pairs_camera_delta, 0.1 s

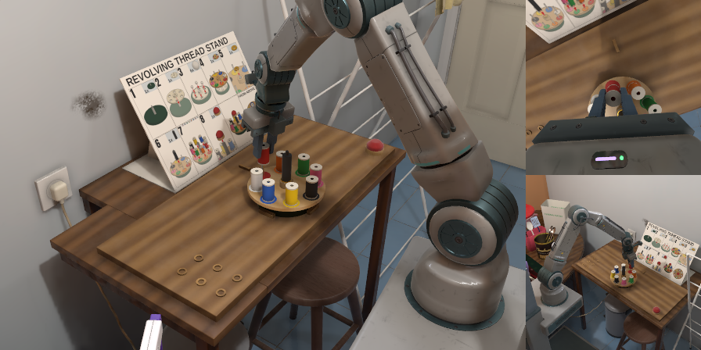R 2 -58 1329, -11 74 67, 81 -32 49, 25. Camera 1580, 0 -84 -54

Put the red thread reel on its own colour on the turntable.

position x=-1 y=+3 z=+1 grip=-25
